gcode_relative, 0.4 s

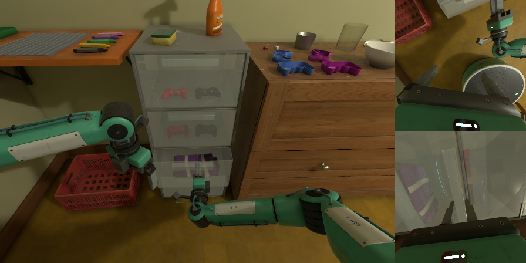R 655 -32 415, 100 -1 0, 0 0 100, 24. L 483 158 602, 0 0 -100, -49 -87 0, 109. Base. Head -3 40. Camera 138 -4 1065, 76 -4 -65, -5 -100 0

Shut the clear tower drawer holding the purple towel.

T1 G91 G1 X33.5 Y-0.3 Z0.9 A0.0 B0.0 C0.0 S17.4
